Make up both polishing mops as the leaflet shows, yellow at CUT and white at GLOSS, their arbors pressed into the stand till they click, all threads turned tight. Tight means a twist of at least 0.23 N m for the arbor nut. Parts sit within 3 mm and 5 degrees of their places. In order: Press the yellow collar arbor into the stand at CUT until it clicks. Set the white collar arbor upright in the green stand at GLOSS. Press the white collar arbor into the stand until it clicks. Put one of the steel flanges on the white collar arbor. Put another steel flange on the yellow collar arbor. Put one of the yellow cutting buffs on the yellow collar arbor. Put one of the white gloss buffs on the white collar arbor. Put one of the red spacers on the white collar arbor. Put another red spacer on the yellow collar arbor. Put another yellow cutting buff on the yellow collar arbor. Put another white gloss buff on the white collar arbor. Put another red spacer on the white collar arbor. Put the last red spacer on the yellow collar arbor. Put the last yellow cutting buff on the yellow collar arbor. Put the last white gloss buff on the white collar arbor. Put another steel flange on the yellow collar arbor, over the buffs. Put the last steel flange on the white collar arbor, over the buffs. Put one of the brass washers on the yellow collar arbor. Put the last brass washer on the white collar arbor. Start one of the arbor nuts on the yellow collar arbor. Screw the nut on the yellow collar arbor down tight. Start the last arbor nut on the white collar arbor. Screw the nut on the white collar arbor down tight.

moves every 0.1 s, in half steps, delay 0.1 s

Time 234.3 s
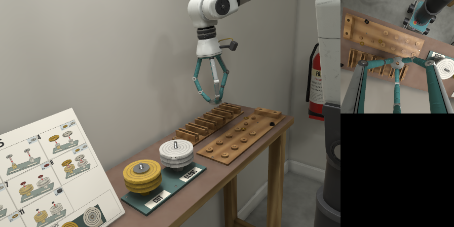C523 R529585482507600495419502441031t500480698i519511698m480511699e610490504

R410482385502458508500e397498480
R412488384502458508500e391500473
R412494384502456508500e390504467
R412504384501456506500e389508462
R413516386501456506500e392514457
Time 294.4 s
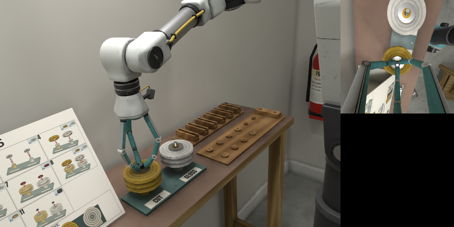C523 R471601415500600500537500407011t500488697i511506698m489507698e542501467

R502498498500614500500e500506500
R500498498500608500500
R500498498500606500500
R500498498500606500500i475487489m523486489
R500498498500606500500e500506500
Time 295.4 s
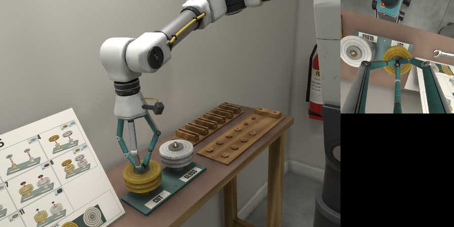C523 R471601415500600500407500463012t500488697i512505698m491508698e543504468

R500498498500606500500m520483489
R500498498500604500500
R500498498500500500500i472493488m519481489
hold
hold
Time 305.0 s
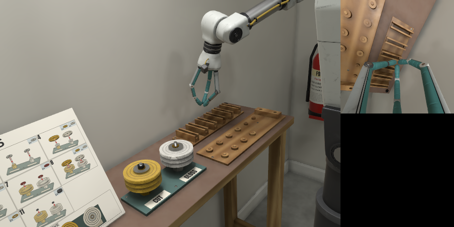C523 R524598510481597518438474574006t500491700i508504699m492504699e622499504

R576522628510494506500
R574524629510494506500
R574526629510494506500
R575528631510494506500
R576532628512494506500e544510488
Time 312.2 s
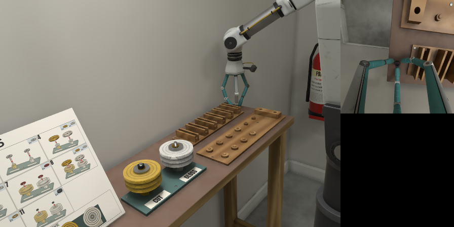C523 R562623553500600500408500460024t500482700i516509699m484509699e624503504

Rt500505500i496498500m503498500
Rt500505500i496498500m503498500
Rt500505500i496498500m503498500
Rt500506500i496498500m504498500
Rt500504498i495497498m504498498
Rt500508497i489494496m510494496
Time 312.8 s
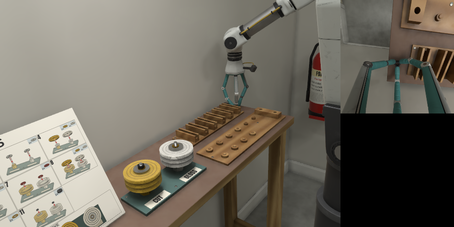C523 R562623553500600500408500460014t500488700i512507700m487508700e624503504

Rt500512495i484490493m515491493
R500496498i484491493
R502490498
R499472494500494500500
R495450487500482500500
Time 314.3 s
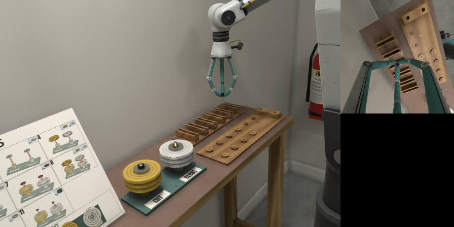C523 R540594516500600500499500400012t500489699i511506699m488507699e625488504

R422456362498396498500e434472500
R421462360498396500500e428480498
R421464360498396500500e421482495
R421466360500396500500e412484491
R421470360500396500500e405484487
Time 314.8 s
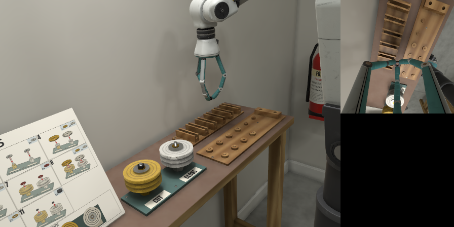C523 R524586489500600500565500424012t500489699i511506699m488507699e609483503

R421474358500394500500e399486482
R419480358498392500500e394492477
R418484356498390500500e389496470
R418494356498388500500e385504464
R419502358498386500500e384506457
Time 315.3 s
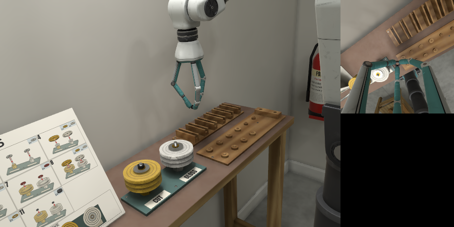C523 R508583462500600500599500488012t500489699i511506699m488507699e586480498

R424524365498384500500
R434550380498386500500
R450564407500406502500
R471560443500440502500
R488542474t500511496i484492494
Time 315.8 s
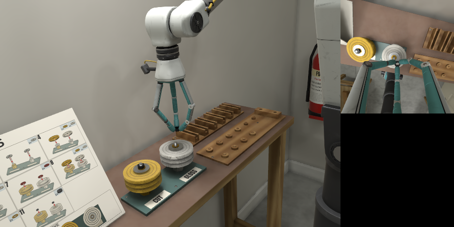C523 R495592440501600500584499555012t500489699i511506699m488507699e566487489

hold
hold
hold
hold
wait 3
R500500498
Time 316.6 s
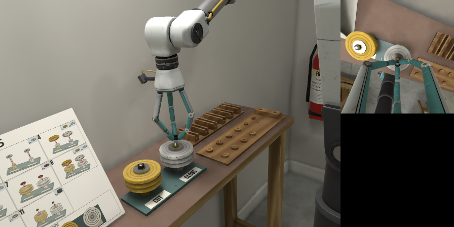C523 R495594439500600500581500558012t500489699i510507699m488507699e565489489

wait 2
R498504498
R495510497
R495512497
R497512497
R498510498
R500512498
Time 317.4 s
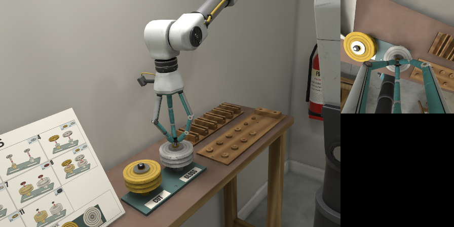C523 R495596439500600500581500558012t500489699i510507699m488507699e565490488

R500512498
R500514498
R500514498t500509497i486490494m515492494
Rm516492494
hold
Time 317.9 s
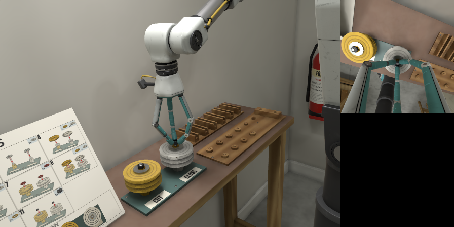C523 R494599440500600500581500558012t500489699i510507699m488507698e564492488

hold
hold
R501502496500542500500e500500500
R501502496500584500500
R501504496500624500500
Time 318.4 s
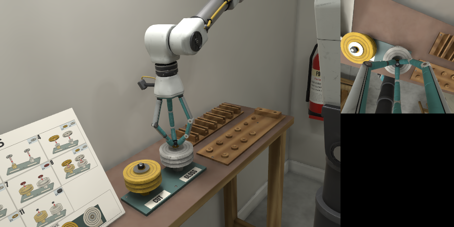C523 R494599440500600500583500555012t500489699i511506699m488507698e564492488

R502504498500642500500t500510497i483493494m514491495e503516503
R502502498500652500500
R502502498500656500500i482494494m512490495
R501502496500656500500e510518506
R501504496500656500500
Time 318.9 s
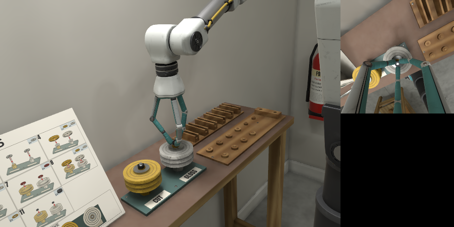C523 R494599440500600500595500468012t500489699i512505699m490508698e565494489

R501504494500656500500e505514503
R501504494500656500500i482495493m512490495
R501502494500656500500
R499502494498656500500
R499502494498658500500e507524503
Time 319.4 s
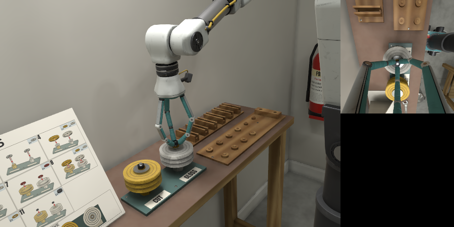C523 R495599440500600500519501402012t500488699i511506699m489507698e566497489

R499502494498658500500
R499502494500658500500
R497504495500656500500e507524503
R497502497500656500500
R497502497500656500500i485494495m514493495
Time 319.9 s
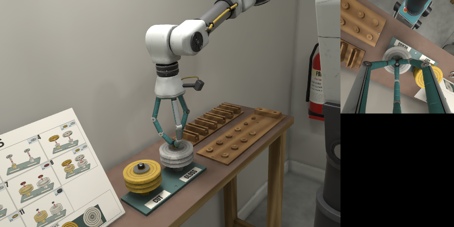C523 R495599440500600500417500444012t500488699i510506698m488505698e567502490

R497502497500656500500e507522503
R497502497500656500500
R497502497500656500500
R497502497500658500500
R500502498500658500500e513528503
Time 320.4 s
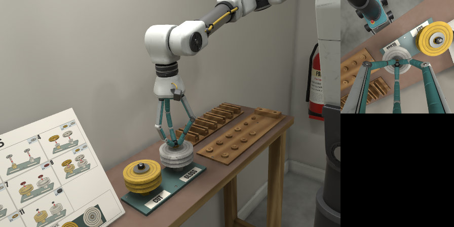C523 R495599440500600500410500545012t500488699i510506699m488506699e568507490

R500502498500658500500i486493494m515493494
R500502498500656500500
R500502498500656500500e510532500
R500502498500652500500
R499502496502640500500
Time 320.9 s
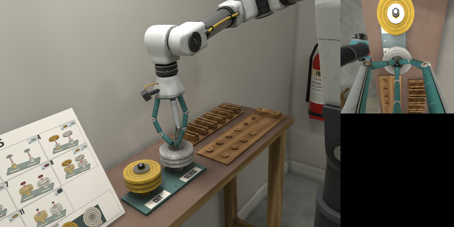C523 R495599440500600500485501599012t500489699i510506699m488507699e569512490

R499502496502600500500
R501502496502558500500
hold
R502502498i484492494
hold
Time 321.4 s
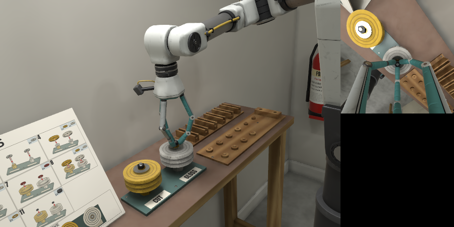C523 R494599440500600500547500588012t500489699i511507699m489507698e570516489

hold
Rt500505498i492496497m507495497
R502500498500494500500t500501500i500500501m500500501
R502500498500458500500t500499500i501501500m499501500e501486504
R502500498500416500500t500498500i501501500m499501500
R502500498500376500500t500498499i501501499m499501499
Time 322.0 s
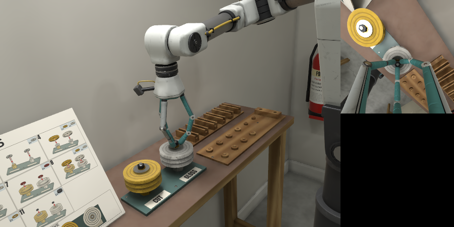C523 R495600440500600500539500592015t500488699i512508699m487508699e570516489

R502498498500354500500t500498500i502501500m498501500e497468505
R501498496500344500500t500494500i504502500m496502500
R500496498500338500500t500494501i505501501m496502501
R499498496500336500500i503501501m498501501e494472501
R500498498500336500500t500499500i501500500
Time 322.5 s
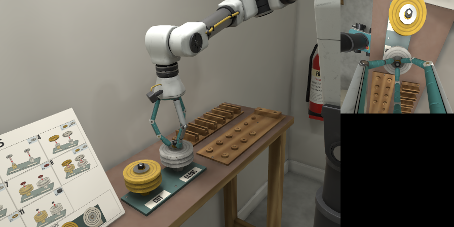C523 R495600440500600500435500576028t500480699i518510700m482511699e569509490

R500498498500336500500e494468501
R502498498500336500500
R500496498500336500500
R502498498500336500500e496476499
R500498498500336500500
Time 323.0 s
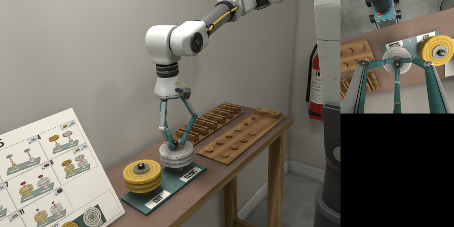C523 R495599440500600500403500474027t500480699i517510699m483510700e568504490

R500498498500336500500
R502500498500336500500e493478497
R500498498500336500500
R500498498500336500500
R502498498500336500500e496478499
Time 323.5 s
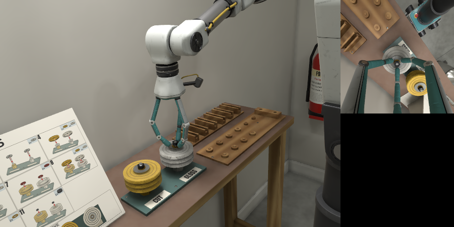C523 R495599440500600499470499405027t500480699i517510699m483510700e567500490

R502498498500336500500
R501498496500336502500
R501498496500336500500e498480498
R501498496500336500500t500502500i498499500m502498500
R500498498500344500500t500507500i493496500m507495500
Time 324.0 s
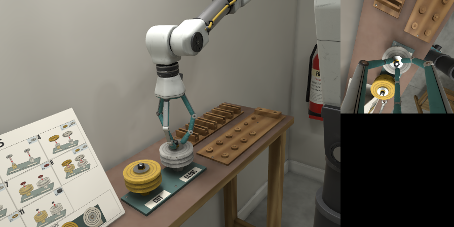C523 R495599440500600499580499440026t500480699i517510699m483510700e566495489

R500500498500358500500t500501500i499499500m502499500e496488499
R500500498500400502500t500505499i493496498m507496498
R502500498500450502500t500509497i489494495m511494495
R499500496500518500500t500516495i481489492m519489492
R500498498500576500500i483490493
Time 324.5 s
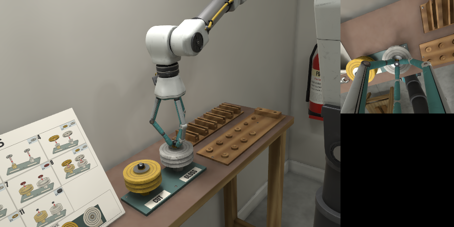C523 R495600440500600500600500499013t500486699i511506698m490506698e565494489

R500498498500620500500e500508502
R500498498502646500500
R502498498502658500500
R502498498502662500500
R502498498500662500500
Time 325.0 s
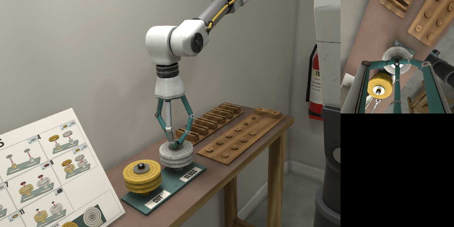C523 R495600440500600500557500418012t500487698i510506698m490506698e566496489

R502498498500664500500e509522504
R502498498500664500500
R502498498500664500500e507520503
R502500498500664500500
R502498498500664500500e505518503
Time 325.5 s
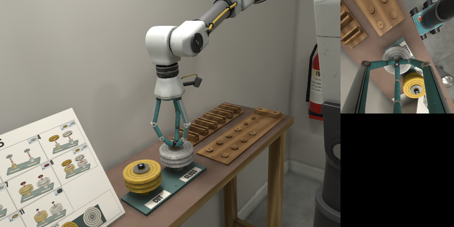C523 R495600440500600500461500408012t500487698i510506698m490507698e567500490

R502498498500664498500
R502498498500664500500t500512496m516488493
R503498497500664500500
R503498497500662500500e509524502
R503498497500662500500
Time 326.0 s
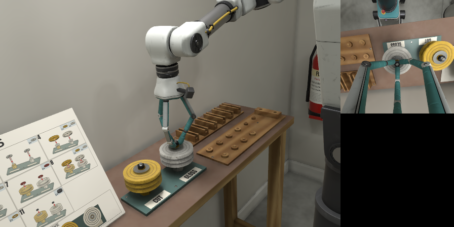C523 R495600440500600500400500505012t500488698i510507698m490507699e569506490

R501498496500664500500
R501500496500664500500e508528500
R501498496500664500500
R503498495500664500500
R501498496500662500500e508532498
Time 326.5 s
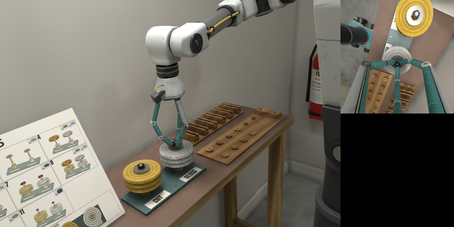C523 R495600440500600500451500587012t500487698i511506698m490507698e570510490

R501498496500656500500
R501498496500640500500i482490493
R501498496500600500500
R501498496500556500500
hold
